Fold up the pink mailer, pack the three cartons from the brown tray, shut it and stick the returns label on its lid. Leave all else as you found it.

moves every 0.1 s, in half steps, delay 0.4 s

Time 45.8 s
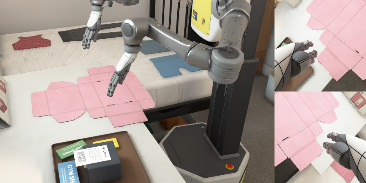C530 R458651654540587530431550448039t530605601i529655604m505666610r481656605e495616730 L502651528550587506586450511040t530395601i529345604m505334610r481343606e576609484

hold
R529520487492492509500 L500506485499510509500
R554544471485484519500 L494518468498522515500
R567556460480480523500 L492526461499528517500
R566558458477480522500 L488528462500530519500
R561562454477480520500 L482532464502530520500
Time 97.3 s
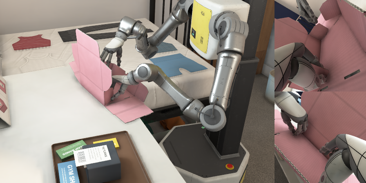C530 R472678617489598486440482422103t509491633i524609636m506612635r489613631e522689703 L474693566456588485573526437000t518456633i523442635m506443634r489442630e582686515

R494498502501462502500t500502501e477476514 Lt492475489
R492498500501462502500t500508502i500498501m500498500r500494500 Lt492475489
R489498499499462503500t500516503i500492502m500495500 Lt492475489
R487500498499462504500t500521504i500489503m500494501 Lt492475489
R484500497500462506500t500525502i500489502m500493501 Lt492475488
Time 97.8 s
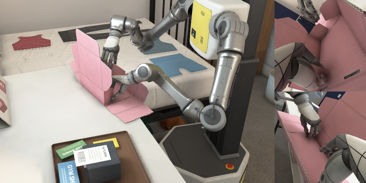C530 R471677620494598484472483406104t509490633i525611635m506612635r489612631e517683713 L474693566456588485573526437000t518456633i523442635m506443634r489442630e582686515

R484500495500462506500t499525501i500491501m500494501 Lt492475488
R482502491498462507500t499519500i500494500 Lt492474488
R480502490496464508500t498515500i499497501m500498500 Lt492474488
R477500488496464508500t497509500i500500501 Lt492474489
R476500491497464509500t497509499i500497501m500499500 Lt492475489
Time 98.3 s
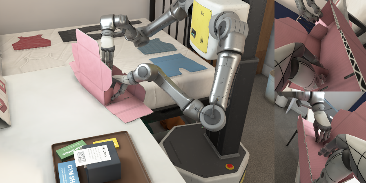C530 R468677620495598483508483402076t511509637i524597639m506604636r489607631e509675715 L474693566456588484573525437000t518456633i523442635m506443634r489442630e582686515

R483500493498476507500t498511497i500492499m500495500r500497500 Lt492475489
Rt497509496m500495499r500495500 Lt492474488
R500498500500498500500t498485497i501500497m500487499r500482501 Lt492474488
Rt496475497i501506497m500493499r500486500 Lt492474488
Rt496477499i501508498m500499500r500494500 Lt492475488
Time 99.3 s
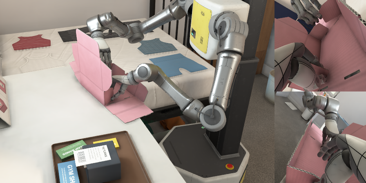C530 R462678617495598478543483411067t512508634i525592636m506592635r489592631e501667710 L474693566456588485573526437000t518456633i523442635m506443634r489442630e582686515

Rt500501500 Lt493474489i495517492m500510495
Lt493473488i494515492m500509495
Lt493473488
R499488503 Lt493474488i495519490m499508495
R497462505 Lt493475488i497521489
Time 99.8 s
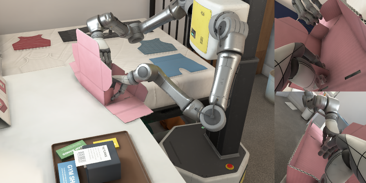C530 R462678617495598478543483411075t511505634i525596636m506597635r489597631e501667710 L474693566455588485573526437000t517457633i528444635m506444634r489443630e582686515

R492446513503502501500t500499500i500502500m500501500r500502500e485476498 Lt493475489
R479454527505508503500 Lt493475489
R468472544509516503500t499496500i500504500m500503500r500504500 Lt493475489
R455482558514524504500i500504500m500504500 Lt493475489i497522489
R448484567516530505500 Lt493475489r500501500
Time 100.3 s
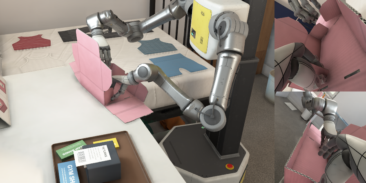C530 R461673618495598479543483411075t511505634i525596636m506597635r489597631e500665710 L474693566456588484573526437000t518456633i524442635m507443634r489442630e582686515

R446488567518532505500t499496500i500504500m500505500r500504500 Lt493475489i497521490
R446490561520532504500 Lt493475489i496520490
R448494554520532504500t499494500i500506500m500506500r500506500 Lt493475489
R450496547520534502500t500497500i500503500m500503500r500503500 Lt493475489m499509496r500502499
R453498536517534501500t499495500i500505500m500505500r500506500 Lt493475489i497521489
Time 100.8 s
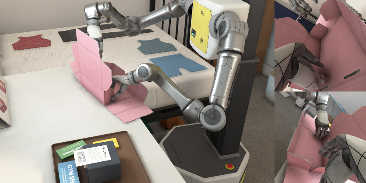C530 R450667632488599491524494403084t510501634i525601636m506601635r489601631e498658716 L474693566456588484573526437000t518456633i525442635m507443634r489442630e583686515

R451502524517534501500r500504500 Lt493475489
R446504509516536499500t499494499i500505499m500506500r500506499 Lt493475489
R440510496513536496500t500498500i500502500m500503500r500503500 Lt493475489i496520490
R436514489511536496500t499496498i500505498m500505498r500505498 Lt493475489
R438520488511532496500i500503499m500503499r500503499 Lt493475489
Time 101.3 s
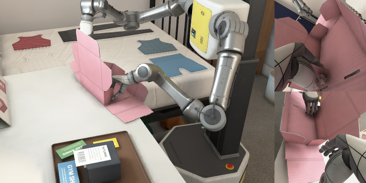C530 R436666645488599512494511401099t509494634i525609636m506608636r489609632e495651721 L474693566456588484573525437000t518456633i524442635m507443634r489442630e583686515

R446524488510526497500t499492497i500506497m500506497r500505497 Lt493475489i495518491
R461536489506520498500t500497499i500502499m500503499r500502499 Lt493475489
R482552495t500495497i500507496m500505497r500505497 Lt493475489i495519491
R497564499t500500499i500506497m500500499r500501500 Lt493475489i496520490
R505562503t500497497i500509495m500503498r500503498 Lt493475489
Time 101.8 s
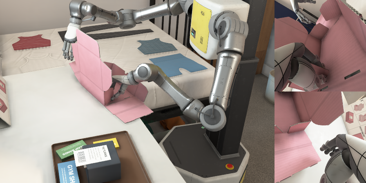C530 R420670645499597526464524410104t509488632i525615634m506615634r489616630e489645710 L474693566456588484573526437000t518456633i526443635m507443634r489442630e583686515

R513548507t499495497i500506496m500505497r500505497 Lt493475489r500502499
R523526514i500506496 Lt493475489i495519491
R532510521500500500500i501506496 Lt493475489
R538504526i501507495 Lt493475489i496520490
R541500525i502506495 Lt493475489i498522489
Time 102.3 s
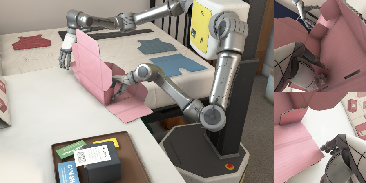C530 R417683645501596528458526413104t508483629i524618633m506620631r488620627e490649705 L474693566456588484573526437000t518456633i526443635m507443634r489442630e583686515

R541500523i502506493 Lt493475489
R541500523i502502495 Lt493475489i498521489
R542500520 Lt493475489i497519490r500504498
R544500520i502498500 Lt494475489
R546500521i502497502 Lt494474489i496518491
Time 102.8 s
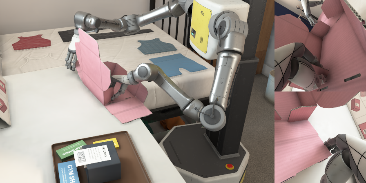C530 R426686650501596527458525413104t508479627i524625628m506624629r488625625e495655714 L474693567456588485573525436000t518456633i523443635m507443635r489442630e583686515

R544500520i502495503 Lt494474489
R529500512i501496504 Lt494474489i496517492
R508492504 Lt494474488i495514493
R490470501i501499503 Lt494473488
R489450512500498500500t500498500i501500501m500501499r500501499 Lt494473488
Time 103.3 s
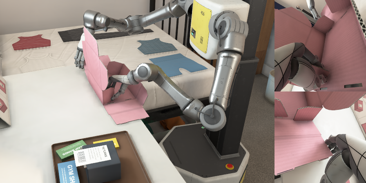C530 R437686656501596527458525413104t508479627i525626624m506624629r488625625e501659724 L474693567456588485573525436000t517457633i526444634m507442635r488440630e582686515

R508436533494496502500i500501500 Lt494474488i496515492m499509495
R535440550487492504500t500497499i499503498m500503498r500502498e528496556 Lt494474488
R559462561481490506500i499503498r500502498 Lt494474488i495514493r500507497
R577484564479490507500t500497499i499503497m500503498r500503498 Lt494472488i493509496
R587498563477490505500 Lt495472488
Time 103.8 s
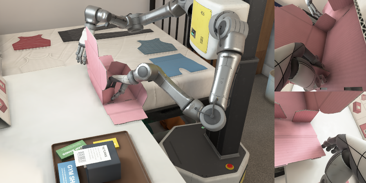C530 R438679659501596527459525412104t507478627i526623628m506624628r488625624e501656727 L474693567456588485573525436000t517457633i526444634m507442635r488439631e582686515

R591510562476490503500t500497499i500502498m500502498r500502499 Lt495473488i493512494
R592522559477492499500m500501499e614538569 Lt494474489i495516492
R593530557477492499500i500502499m500501499r500501499e623542558 Lt494474489
R593540550476492497500i500501500e628540548 Lt494474489i496517492r501508496
R580540540482494497500e611532532 Lt494474489i495515493
